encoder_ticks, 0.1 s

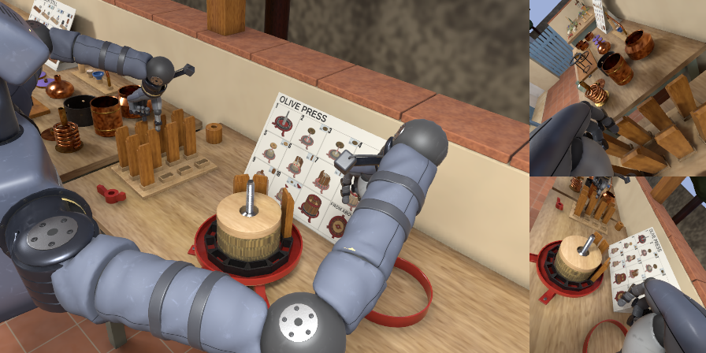R joints 95 61 -74 84 117 -85 -44, 540 -309 322, 0 0 -100, 34 94 0, 49, tips 15 3 125, 15 90 125, 6 44 75, -10 40 66, -22 39 60. L joints 115 63 -124 105 72 -103 134, 478 448 181, 0 1 -100, 11 -99 -1, 40, tips 15 -9 125, 15 -84 126, 6 -43 74, -9 -40 65, -21 -39 59. Torso joints 623. Base. Camera 5 -737 833, 50 66 -56, 81 -58 4
3133,2746,1209,2998,3377,1084,1551,49,15,3,125,15,90,125,6,44,75,-10,40,66,-22,39,60,3360,2765,640,3246,2863,872,3576,40,15,-9,125,15,-84,126,6,-43,74,-9,-40,65,-21,-39,59,623,0,0,2048

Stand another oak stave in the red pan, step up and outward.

3133,2746,1209,2998,3377,1084,1551,49,16,3,125,15,90,126,6,44,75,-10,40,66,-21,39,59,3356,2765,640,3245,2860,876,3578,34,15,-16,125,15,-77,126,6,-43,74,-9,-40,65,-21,-39,59,623,0,0,2048
